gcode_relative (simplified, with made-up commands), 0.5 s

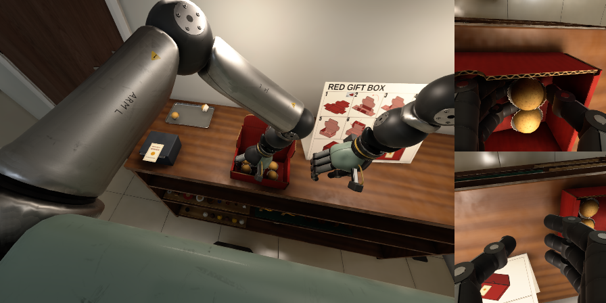R 426 -237 134, 9 13 -99, 1 99 14, 31, tips 0 -25 145, 23 24 147, 0 24 147, -23 24 147. L 451 4 31, 1 32 -95, 3 95 32, 35, tips 0 24 145, 23 -17 146, 0 -28 148, -23 -19 146. Base. Head 11 55. Camera 126 11 605, 56 11 -82, 19 -98 0

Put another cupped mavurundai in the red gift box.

T1 G91 G1 X0.0 Y0.0 Z0.0 A0.0 B0.0 C0.0 S31.3
T2 G91 G1 X0.9 Y-1.2 Z4.9 A0.0 B0.0 C0.0 S45.5
T2 M100 (thumb) 0.0 6.7 -0.6
T2 M100 (index) 0.0 -9.4 0.0
T2 M100 (middle) 0.0 -6.1 -0.6
T2 M100 (ring) 0.0 -7.6 0.1
